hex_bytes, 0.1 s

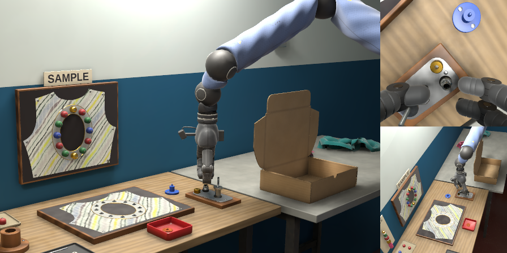R 57 474 1600, 0 100 0, -1 0 100, 33, tips 0 -28 159, 15 27 160, -15 27 160. Camera 526, 0 19 98, 100 -2 0

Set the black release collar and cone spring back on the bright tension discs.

7FF7F687A8037FF81ECC1800800800800800800800800800
